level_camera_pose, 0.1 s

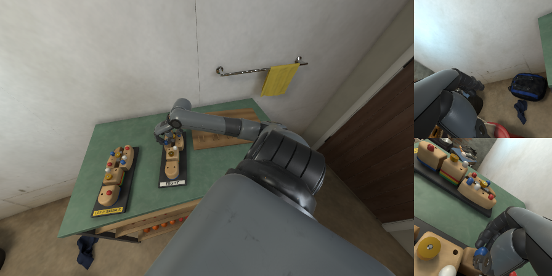R -207 548 433, 0 100 -1, -100 0 1, 10, tips 17 34 123, 25 60 124, 6 61 124, -14 43 57. L -559 273 -204, 0 100 0, 79 0 -61, 96, tips 17 13 122, 29 -106 123, 6 -107 125, -18 -107 121. Base. Head -52 50. Camera 629, 0 77 64, 100 0 0
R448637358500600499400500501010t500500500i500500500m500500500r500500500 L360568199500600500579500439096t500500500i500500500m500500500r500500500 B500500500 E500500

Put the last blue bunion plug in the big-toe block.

R448638358500600499400500501000t501509497i500495499m500496499
